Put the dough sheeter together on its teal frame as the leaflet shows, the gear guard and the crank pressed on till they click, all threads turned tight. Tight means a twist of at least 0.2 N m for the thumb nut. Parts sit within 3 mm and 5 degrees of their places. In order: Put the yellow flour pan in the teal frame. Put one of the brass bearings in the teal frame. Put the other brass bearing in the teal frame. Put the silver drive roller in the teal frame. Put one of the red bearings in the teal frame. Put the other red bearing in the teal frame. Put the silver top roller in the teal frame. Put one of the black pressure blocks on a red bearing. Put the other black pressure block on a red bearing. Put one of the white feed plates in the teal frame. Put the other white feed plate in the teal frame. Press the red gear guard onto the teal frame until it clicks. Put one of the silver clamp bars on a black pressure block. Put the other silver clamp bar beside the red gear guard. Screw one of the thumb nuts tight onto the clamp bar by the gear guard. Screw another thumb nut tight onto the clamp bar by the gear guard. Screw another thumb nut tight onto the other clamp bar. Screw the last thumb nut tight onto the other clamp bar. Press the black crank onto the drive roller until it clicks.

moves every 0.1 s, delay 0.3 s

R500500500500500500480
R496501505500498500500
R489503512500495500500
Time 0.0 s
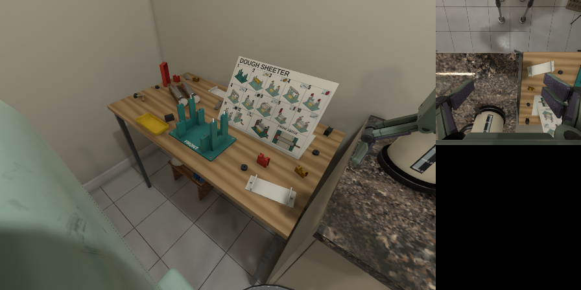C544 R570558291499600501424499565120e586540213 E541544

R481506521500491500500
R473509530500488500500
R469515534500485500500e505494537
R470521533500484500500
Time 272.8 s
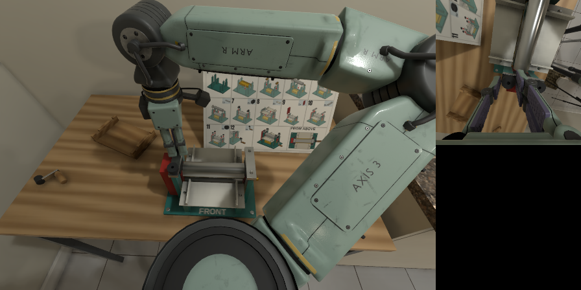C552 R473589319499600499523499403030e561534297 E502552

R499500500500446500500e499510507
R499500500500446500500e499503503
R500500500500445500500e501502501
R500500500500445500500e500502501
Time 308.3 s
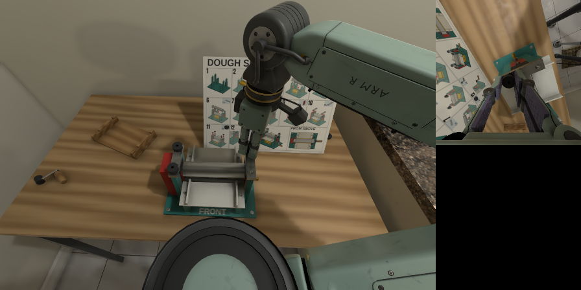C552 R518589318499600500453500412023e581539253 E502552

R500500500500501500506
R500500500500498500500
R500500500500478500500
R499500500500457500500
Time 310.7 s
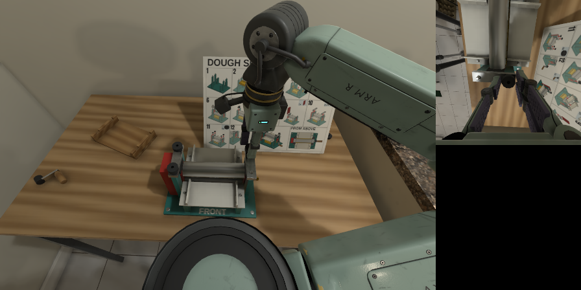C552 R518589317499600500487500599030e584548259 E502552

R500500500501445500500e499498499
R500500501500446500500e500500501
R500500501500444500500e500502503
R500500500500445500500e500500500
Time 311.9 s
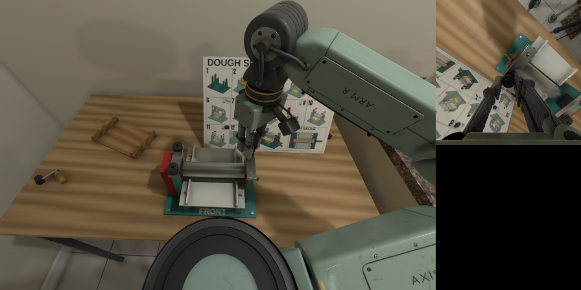C552 R518589318499600500415499447024e585555263 E502552

R500500499499553500500e492476486
R500500499499554499500e496488494
R500500499499554499500e498495498
R500500499499555500500e499499500
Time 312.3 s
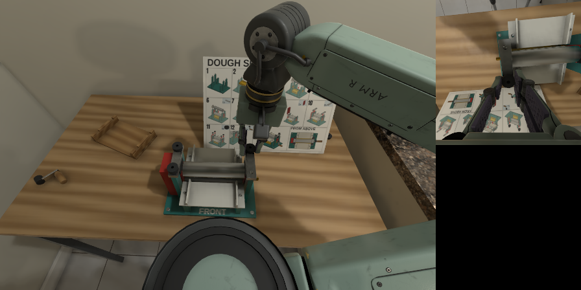C552 R518589318499600501403498524023e582542254 E502552

R499500499499554500500e501503503
R499500499499554500500e501503503
R499500499499554500500e499499501
R499500500499554500500e499497500
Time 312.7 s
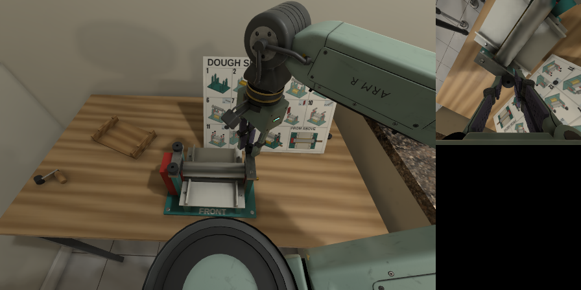C552 R518589317499600500452499588023e581539252 E502552

R499500500499555500500e499499502
R499500500499554500500e500500502
R499500500500553500500e501504503
R499500500500555500500e501503502
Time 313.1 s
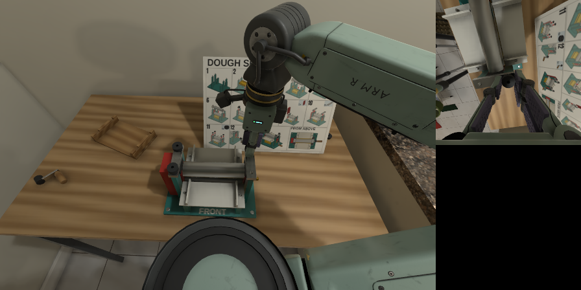C552 R518589317499600500533500594023e581539253 E502552

R499500501500555500500e499499501
R499500501500555500500e500500501
R499500501500555500500e500500501
R499500501500555500500e499498500
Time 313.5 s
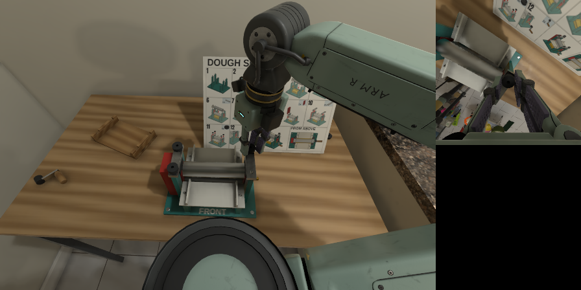C552 R518589317499600500592501539023e581540253 E502552

R500500501500554500500e499500502
R500500501499555500500e500501502
R500500501499554500500e500502503
R500500501500554499500e500500502
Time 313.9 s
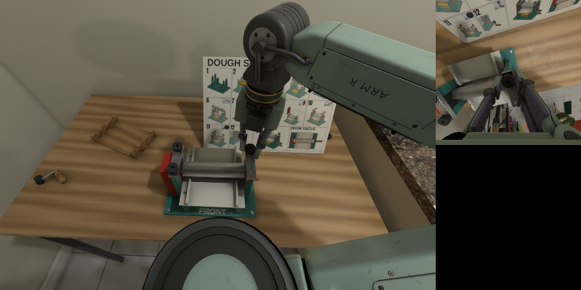C552 R518589317499600500591501458023e581539253 E502552

R500500501500554499500e499497500
R500500501499554500500e499497499
R501500500499555500500e500500501
R501500500499550500500e500500501
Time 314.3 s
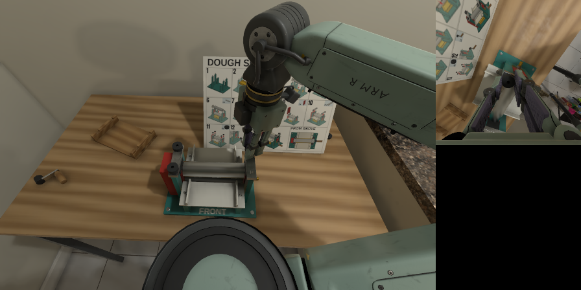C552 R518589317499600500530501405023e581539253 E502552

R501500500499532500500e499499500
R500500500500511500500
hold
hold
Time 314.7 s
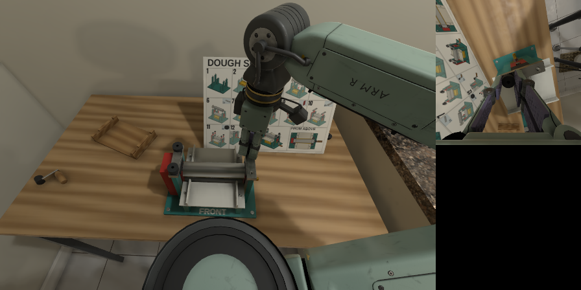C552 R518589318498600500456500410023e581539253 E502552

R501500500500501500510
R501500500500498500506
R500500500500478500500
R499500500500456500500e509527518
